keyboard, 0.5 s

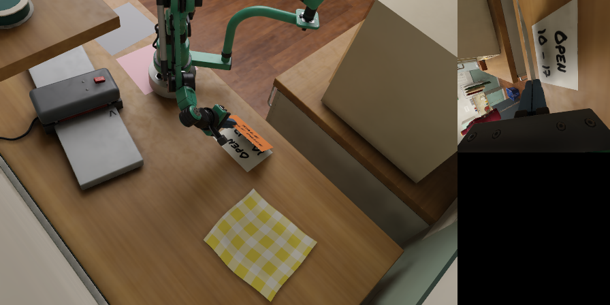R 127 862 611, 64 66 41, -47 75 -47, 0. Camera 947, 12 85 51, 99 -14 0

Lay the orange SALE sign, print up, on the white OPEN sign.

> f4
